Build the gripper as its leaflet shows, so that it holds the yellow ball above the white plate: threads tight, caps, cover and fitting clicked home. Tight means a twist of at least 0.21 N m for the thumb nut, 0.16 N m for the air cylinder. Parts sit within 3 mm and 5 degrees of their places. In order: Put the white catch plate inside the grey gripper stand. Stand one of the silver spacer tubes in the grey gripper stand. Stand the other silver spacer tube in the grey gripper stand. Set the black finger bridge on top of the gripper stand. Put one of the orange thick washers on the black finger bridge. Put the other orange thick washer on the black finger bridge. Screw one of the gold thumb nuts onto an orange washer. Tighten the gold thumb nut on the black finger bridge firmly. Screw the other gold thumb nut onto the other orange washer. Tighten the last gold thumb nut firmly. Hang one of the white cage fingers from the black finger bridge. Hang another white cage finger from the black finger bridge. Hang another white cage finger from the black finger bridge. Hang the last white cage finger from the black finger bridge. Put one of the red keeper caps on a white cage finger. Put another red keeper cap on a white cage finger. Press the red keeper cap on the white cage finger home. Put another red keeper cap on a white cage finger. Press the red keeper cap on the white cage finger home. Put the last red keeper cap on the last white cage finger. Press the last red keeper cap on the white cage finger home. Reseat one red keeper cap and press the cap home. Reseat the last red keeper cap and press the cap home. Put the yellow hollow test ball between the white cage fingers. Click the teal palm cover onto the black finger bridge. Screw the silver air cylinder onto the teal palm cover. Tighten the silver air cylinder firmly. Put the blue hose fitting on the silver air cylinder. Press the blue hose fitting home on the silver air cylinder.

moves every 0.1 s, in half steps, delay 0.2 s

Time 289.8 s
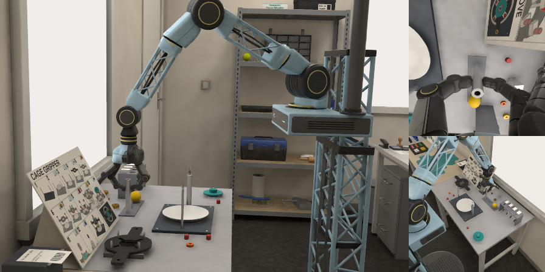C509 R434621679500600499400500505016t500479658i530624657m500518661r470624657e501456682

Ri500492506m500477486r500492506
Rt500516492i500492506m500475485r500492506
Ri500492506r500492506
Ri500492505r500492505
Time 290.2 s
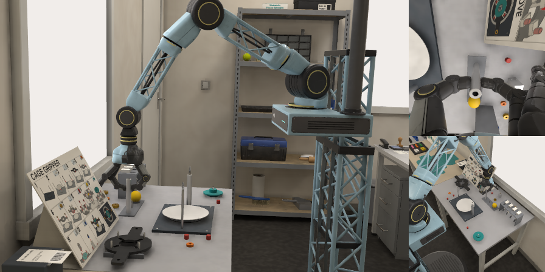C509 R434621679500600499400500505013t500479657i530615665m500515659r470615665e501456682

Ri500492505r500492505
Rt500514492i500492505r500492505
Ri500492505r500492505
R501500502i500493504m500475485r500492504
